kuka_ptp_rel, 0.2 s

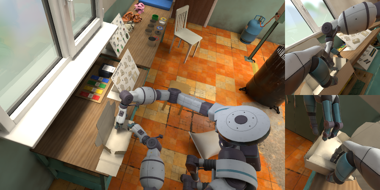R joints 100 30 -53 82 85 -83 -43, 829 -73 43, -1 -8 -100, 9 99 -8, 45, tips 22 18 153, 30 81 154, 6 85 154. L joints 113 48 -88 128 19 -54 72, 722 -9 105, 41 -24 -88, -77 43 -47, 43, tips 21 -26 153, 30 -89 155, 6 -90 154. Torso joints 268. Base. Camera 629 639 1328, 8 -64 -77, -95 -27 13

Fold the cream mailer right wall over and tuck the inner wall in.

R: PTP_REL {A1 0.82, A2 -0.62, A3 -1.29, A4 -0.30, A5 -1.49, A6 -1.06, A7 0.83}
R: GRIP(30.7)
R: SET_index({index_x 0.5, index_y 1.4, index_z 0.9})
L: PTP_REL {A1 -0.05, A2 0.21, A3 0.07, A4 0.28, A5 0.04, A6 -0.08, A7 -0.02}
L: GRIP(43.5)
